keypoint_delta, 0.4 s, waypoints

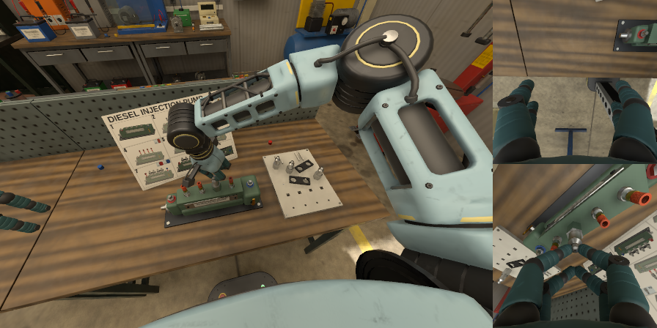R -92 416 299, 10 97 23, -91 0 40, 6, tips 18 -10 131, 19 12 130, -19 5 129, -19 -5 129. L -444 290 94, 0 100 0, 98 0 22, 112, tips 19 66 131, 19 -66 131, -19 -66 131, -19 66 131. Base. Head -13 52. Camera 596, 0 78 62, 100 0 0

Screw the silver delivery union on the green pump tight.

R491501511514499441558499460t501514494i499481490m500484491r500514492 L499500500501501501501501501
